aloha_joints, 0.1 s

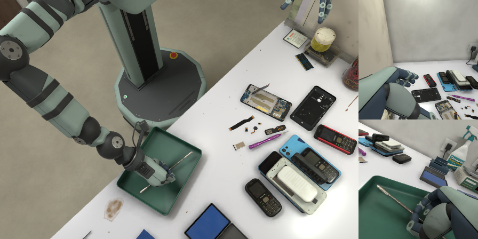R joints 130 59 5 100 -8 1 -39, 529 -356 11, 12 41 -90, 99 -13 7, 0, tips 15 30 90, 16 43 92, 5 36 57, -9 35 51. L joints 140 59 47 121 29 7 4, 532 154 240, 19 -73 -66, -97 -26 1, 81, tips 13 10 103, 18 -89 104, 3 -89 105, -11 -90 102. Torso joints 623. Camera 725 -434 803, -34 25 -91, 70 71 -7
[2.450, 1.033, 0.827, 2.109, 0.505, 0.128, 0.065, 1.00, 0.013, 0.010, 0.103, 0.018, -0.089, 0.104, 0.003, -0.089, 0.105, -0.011, -0.090, 0.102, 2.263, 1.029, 0.088, 1.744, -0.133, 0.009, -0.679, 0.00, 0.015, 0.030, 0.090, 0.016, 0.043, 0.092, 0.005, 0.036, 0.057, -0.009, 0.035, 0.051, 0.623]

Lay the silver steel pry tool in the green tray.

[2.450, 1.034, 0.827, 2.110, 0.505, 0.128, 0.065, 1.00, 0.013, 0.010, 0.103, 0.018, -0.089, 0.104, 0.003, -0.089, 0.105, -0.011, -0.090, 0.102, 2.229, 1.028, 0.098, 1.734, -0.152, 0.016, -0.684, 0.00, 0.016, 0.033, 0.089, 0.016, 0.041, 0.091, 0.005, 0.036, 0.058, -0.009, 0.034, 0.051, 0.623]
